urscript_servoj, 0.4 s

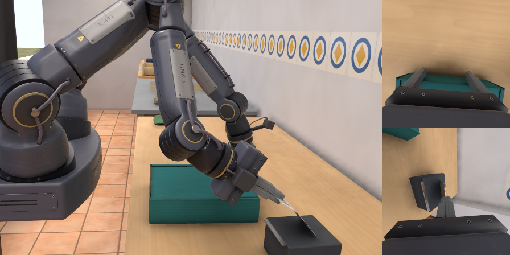R joints -30 63 -65 123 -31 -60 -48, 544 -287 151, 84 3 -53, 53 2 85, 0. L joints -29 68 -18 79 -19 26 36, 594 17 55, 31 -1 -95, -2 -100 0, 100. Torso joints 579. Base. Camera 274 -937 458, 14 96 -25, 99 -14 3
servoj([-0.5211, 1.1055, -1.1315, 2.1436, -0.5346, -1.0506, -0.8356]) # right
rq_move(255) # right
servoj([-0.5057, 1.1835, -0.3077, 1.3806, -0.3364, 0.4482, 0.6300]) # left
rq_move(23) # left
set_torso([0.579])
set_base([0.000, 0.000, 0.0000])

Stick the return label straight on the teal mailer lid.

servoj([-0.5807, 1.0481, -1.1781, 2.1619, -0.5965, -0.9960, -0.7994]) # right
servoj([-0.5051, 1.1855, -0.3077, 1.3794, -0.3364, 0.4473, 0.6302]) # left
